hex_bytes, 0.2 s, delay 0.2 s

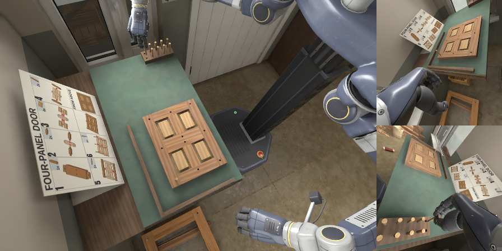R -138 696 684, 0 100 1, -9 1 -100, 0, tips 15 41 125, 24 55 126, 6 54 126, -10 40 62, -22 39 56. L 256 682 -22, 0 100 0, 94 0 -34, 45, tips 14 -17 125, 21 -78 126, 4 -77 126, -13 -78 122, -28 -80 109. Base. Camera 825, 7 92 39, 100 -8 0

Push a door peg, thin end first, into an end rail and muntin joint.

931A017BB7E680584FFED800800800800800800800800800800800800800800800800800800800800800886800800800800800800800800800800800800800800800800800800
